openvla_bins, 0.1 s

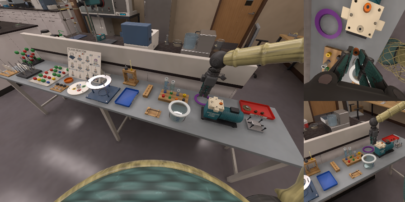R 343 -51 728, 0 69 72, -32 68 -66, 18. Base. Head 0 46. Camera 693, 0 -70 -72

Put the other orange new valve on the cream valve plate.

141 132 127 128 128 128 27 128 128 128 128 128
